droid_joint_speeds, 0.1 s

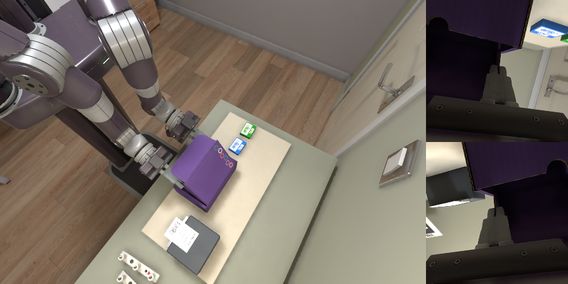R joints -30 37 91 49 34 -65 0, 484 -75 131, 92 -5 -38, 7 100 3, 2. L joints -28 65 36 96 28 -84 12, 483 80 132, 93 3 -37, -5 100 -5, 2. Torso joints 859. Base. Camera 681 -163 777, -27 36 -89, 83 55 -3

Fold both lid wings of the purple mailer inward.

[0.00, 0.69, -1.12, 1.03, -0.15, -0.68, 0.33, 1.00, -0.02, 0.18, 0.03, -0.15, 0.04, -0.20, -0.04, 1.00, 0.008, 0.000, 0.000, 0.00]
